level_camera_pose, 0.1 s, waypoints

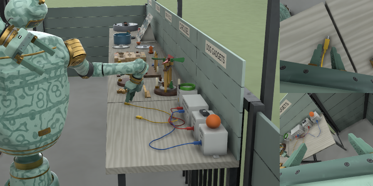R -310 271 1203, 78 61 11, -11 31 -94, 110. L -75 678 1999, -31 93 21, 56 0 83, 24. Camera 712, -1 31 95, 100 2 0
R423568551578561511489531406110 L481670750469593521556500583024

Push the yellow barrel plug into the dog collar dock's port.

L481671750469593521555500583024
